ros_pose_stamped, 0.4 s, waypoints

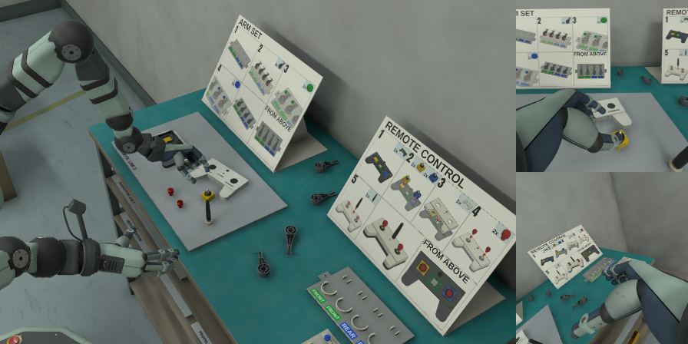R 511 -129 263, 41 82 -40, 86 -50 -13, 81, tips 13 -10 103, 18 89 104, 3 90 105, -11 90 102. L 553 274 80, 60 -43 -68, -58 -81 0, 26, tips 13 -13 104, 12 -66 105, 6 -37 63, -8 -34 55. Base. Camera 715 -875 1099, -1 75 -66, 100 1 0
right_pose: {position: {x: 0.5109, y: -0.1288, z: 0.2630}, orientation: {x: -0.743, y: -0.386, z: -0.444, w: 0.319}}
right_gripper: {position: 0.0806}
right_thumb: {thumb_x: 0.0125, thumb_y: -0.0103, thumb_z: 0.1033}
right_index: {index_x: 0.0178, index_y: 0.0890, index_z: 0.1043}
right_middle: {middle_x: 0.0033, middle_y: 0.0896, middle_z: 0.1053}
right_ring: {ring_x: -0.0106, ring_y: 0.0899, ring_z: 0.1022}
left_pose: {position: {x: 0.5534, y: 0.2737, z: 0.0802}, orientation: {x: 0.871, y: -0.281, z: 0.383, w: 0.124}}
left_gripper: {position: 0.0259}
left_thumb: {thumb_x: 0.0128, thumb_y: -0.0127, thumb_z: 0.1045}
left_index: {index_x: 0.0124, index_y: -0.0660, index_z: 0.1054}
left_middle: {middle_x: 0.0056, middle_y: -0.0366, middle_z: 0.0625}
left_ring: {ring_x: -0.0084, ring_y: -0.0338, ring_z: 0.0555}
base: {forward: 0.0000, left: 0.0000, turn_left: 0.000}

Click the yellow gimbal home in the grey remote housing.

right_pose: {position: {x: 0.5106, y: -0.1289, z: 0.2632}, orientation: {x: -0.743, y: -0.386, z: -0.444, w: 0.319}}
left_pose: {position: {x: 0.5534, y: 0.2717, z: 0.0553}, orientation: {x: 0.864, y: -0.298, z: 0.381, w: 0.136}}
left_gripper: {position: 0.0258}
left_thumb: {thumb_x: 0.0120, thumb_y: -0.0121, thumb_z: 0.1045}
left_middle: {middle_x: 0.0056, middle_y: -0.0366, middle_z: 0.0626}
left_ring: {ring_x: -0.0084, ring_y: -0.0340, ring_z: 0.0548}
